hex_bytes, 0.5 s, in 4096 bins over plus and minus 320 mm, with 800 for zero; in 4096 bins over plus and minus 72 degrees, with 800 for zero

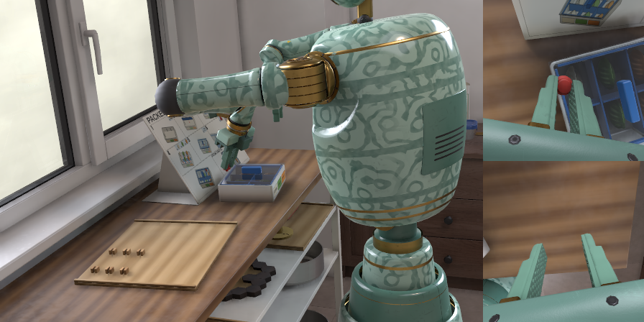R 72 580 2249, 0 100 0, 25 0 97, 40. L -94 621 1913, -31 91 28, 67 0 75, 14. Base. Camera 740, -3 31 95, 100 9 0

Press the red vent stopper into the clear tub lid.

7FF8047FD800800800A278CCAE588582E804797FFF800800800
